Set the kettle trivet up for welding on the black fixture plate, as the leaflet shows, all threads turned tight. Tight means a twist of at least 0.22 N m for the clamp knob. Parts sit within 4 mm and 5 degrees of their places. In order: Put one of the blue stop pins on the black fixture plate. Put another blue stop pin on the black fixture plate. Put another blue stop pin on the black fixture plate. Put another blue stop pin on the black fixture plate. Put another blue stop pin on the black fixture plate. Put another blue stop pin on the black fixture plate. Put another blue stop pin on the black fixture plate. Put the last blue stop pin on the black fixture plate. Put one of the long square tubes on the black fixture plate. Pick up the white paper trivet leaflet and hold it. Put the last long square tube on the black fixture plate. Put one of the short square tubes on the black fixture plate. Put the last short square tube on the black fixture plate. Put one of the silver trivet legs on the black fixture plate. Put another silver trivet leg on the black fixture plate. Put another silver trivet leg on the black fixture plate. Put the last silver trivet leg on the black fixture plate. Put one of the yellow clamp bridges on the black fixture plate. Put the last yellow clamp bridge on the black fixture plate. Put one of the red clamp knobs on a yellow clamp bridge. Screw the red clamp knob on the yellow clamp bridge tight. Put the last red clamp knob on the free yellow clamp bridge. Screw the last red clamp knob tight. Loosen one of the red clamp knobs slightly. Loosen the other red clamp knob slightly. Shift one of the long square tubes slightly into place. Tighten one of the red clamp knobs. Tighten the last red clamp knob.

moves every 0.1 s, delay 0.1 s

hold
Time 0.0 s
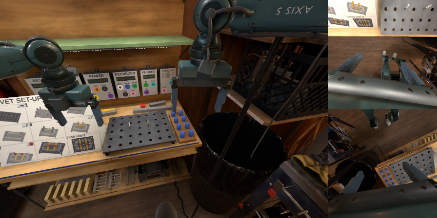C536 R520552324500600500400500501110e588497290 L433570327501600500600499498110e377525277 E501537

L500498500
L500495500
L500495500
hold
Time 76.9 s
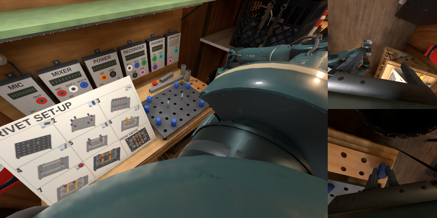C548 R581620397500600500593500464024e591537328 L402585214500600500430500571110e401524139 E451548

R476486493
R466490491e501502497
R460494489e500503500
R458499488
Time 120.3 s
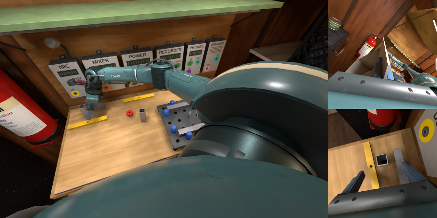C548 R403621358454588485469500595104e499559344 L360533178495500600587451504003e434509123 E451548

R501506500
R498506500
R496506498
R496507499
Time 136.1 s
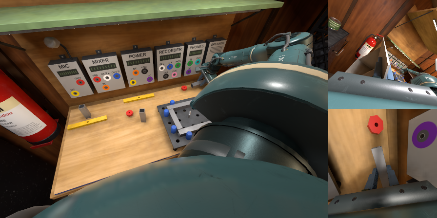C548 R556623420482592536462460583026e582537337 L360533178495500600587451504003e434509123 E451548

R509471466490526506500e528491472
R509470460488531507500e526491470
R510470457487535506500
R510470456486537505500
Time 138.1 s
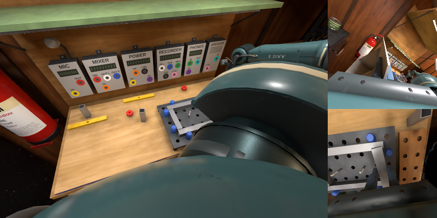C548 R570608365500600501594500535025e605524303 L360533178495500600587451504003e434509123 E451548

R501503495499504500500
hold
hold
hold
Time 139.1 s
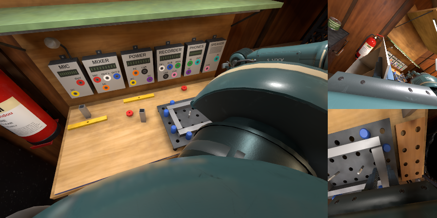C548 R570608364506600503595493531025e604522305 L360533178495500600587451504003e434509123 E451548

R501499500500500500500
hold
hold
hold
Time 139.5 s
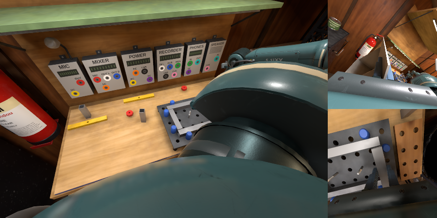C548 R570608364507600503595492531025e604522305 L360533178495500600587451504003e434509123 E451548

R500504499496500499500
R499509499493500498500
R499510499495500498500
R500508500
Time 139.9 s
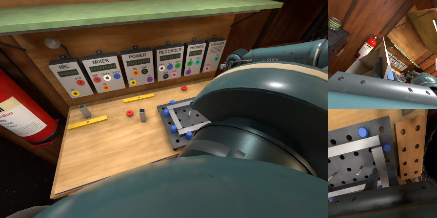C548 R570610364509600497595493532025e603523308 L360533178495500600587451504003e434509123 E451548

R500505501
R500503502
R500504501
R500506500502499501500
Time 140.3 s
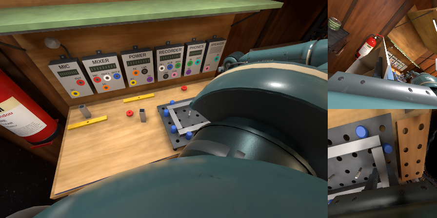C548 R570613364510599496594492532025e602524311 L360533178495500600587451504003e434509123 E451548

R500509500504500501500
R501510499504500501500
R501508499503500501500
R501506499503500501500
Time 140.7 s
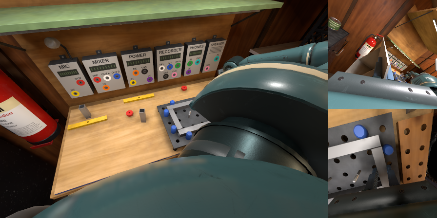C548 R570617364508600500594492532025e602524310 L360533178495500600587451504003e434509123 E451548

R500504499
R500503499
hold
hold
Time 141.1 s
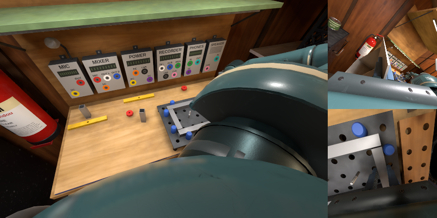C548 R570619364508600503594492532025e602524310 L360533178495500600587451504003e434509123 E451548

hold
R500500500
R500501500
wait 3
R500501500500500501513
hold
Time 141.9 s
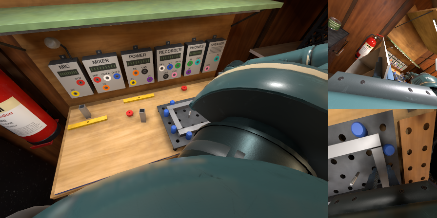C548 R570620364508600503594492532027e602524310 L360533178495500600587451504003e434509123 E451548

hold
hold
R501499500
R501496500
R498491502500501500500
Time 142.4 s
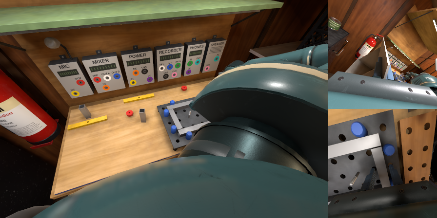C548 R570620364507600503595492532038e602524310 L360533178495500600587451504003e434509123 E451548

R493486505500503500500e500502500
R487485507500505500500e499504503
R481487508500507501500e497506508
R475489507500509501500
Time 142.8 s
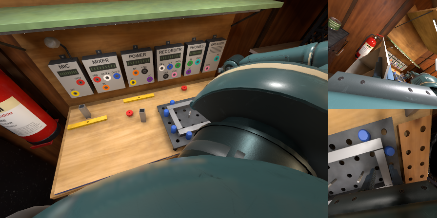C548 R567614366507600503596493528038e602524310 L360533178495500600587451504003e434509123 E451548

R469491506501510502500
R465493504500510503500
R463495503500511504500
R460496502499511504500
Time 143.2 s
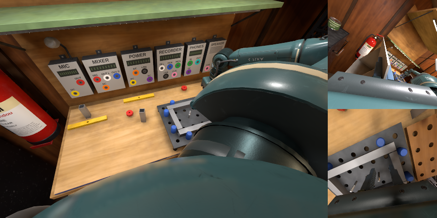C548 R554610368504600502599495513038e599526316 L360533178495500600587451504003e434509123 E451548

R457497501499511504500
R455498501499512504500
R454498500499512504500
R453499499498512505500
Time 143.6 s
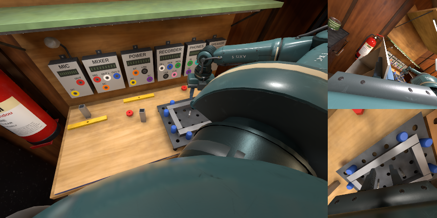C548 R535608369499600501600502495038e594530325 L360533178495500600587451504003e434509123 E451548

R452499498498513505500
R451500498497513505500
R451500498497513505500
R450500497497513505500
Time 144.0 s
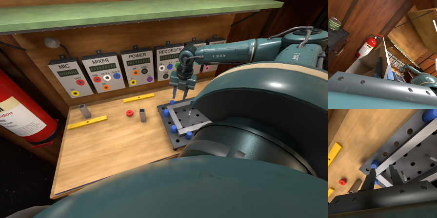C548 R514608368491600498597508476038e584535336 L360533178495500600587451504003e434509123 E451548

R449500497497513505500
R449500497497513504500
R449501496497513504500e466508519
R449501496496513505500
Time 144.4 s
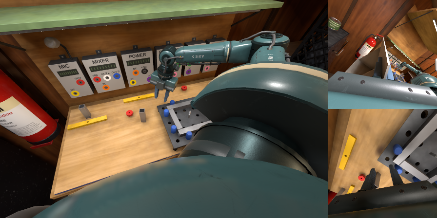C548 R488608366483599496588513455038e566541348 L360533178495500600587451504003e434509123 E451548

R449500497496513505500
R450501497495513505500
R450500496495513505500
R450500496495513504500
